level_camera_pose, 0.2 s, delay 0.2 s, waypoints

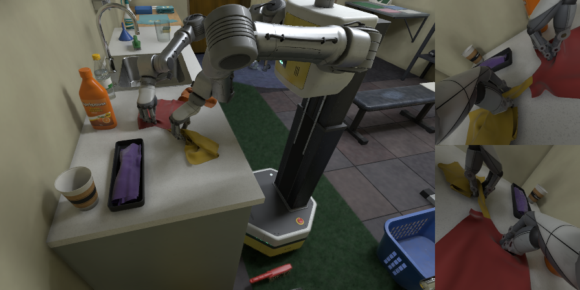R -267 574 807, 0 100 -3, -8 -3 -100, 0, tips 19 51 134, 27 58 137, 6 51 134, -11 51 132. L -128 566 704, -2 100 0, 82 2 57, 0, tips 18 -48 133, 28 -64 138, 5 -58 137, -12 -52 132. Base. Camera 1505, 2 66 75, 100 -3 0
R433644452500600497492497400000t500500500i500500500m500500500r500500500 L468642426498600500582502557000t500500500i500500500m500500500r500500500 B500500500

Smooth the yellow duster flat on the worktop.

R433648453500600500492500400000t502515493i496486495m500498499 L468642425499600499583501556000t503476488i493527489m501513494r500499500
